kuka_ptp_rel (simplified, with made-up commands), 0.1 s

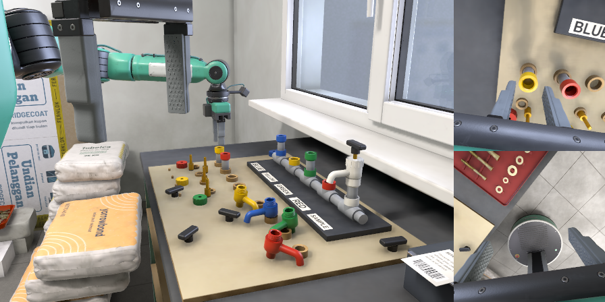R joints 107 23 -89 95 -74 96 -107, 557 -38 344, 0 0 -100, 0 -100 0, 110. L joints 109 119 -111 99 81 -87 22, 249 746 98, 0 -1 -100, 65 -76 1, 39. Torso joints 637. Base. Camera 760 -305 403, -40 87 -28, 91 41 -2

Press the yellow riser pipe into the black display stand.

L: PTP_REL {A1 -0.13, A2 -0.17, A3 -1.49, A4 -0.63, A5 -0.08, A6 1.66, A7 -0.22}
